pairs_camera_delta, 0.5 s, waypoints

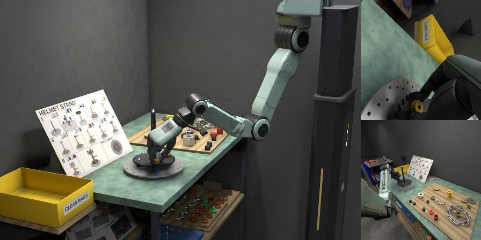R -91 152 2029, -28 79 54, -78 13 -61, 8, tips 19 37 148, 22 75 150, 8 52 79, -13 49 71. Camera 763, 0 -96 -27

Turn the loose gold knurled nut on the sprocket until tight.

position x=-2 y=+0 z=+0 rotation rx=+0.9 ry=+42.0 rz=+11.7 grip=-8 thumb thumb_x=+4 thumb_y=+15 thumb_z=-4 index index_x=+1 index_y=-13 index_z=-4 middle middle_x=+0 middle_y=+2 middle_z=-3 ring ring_x=-1 ring_y=+2 ring_z=-3
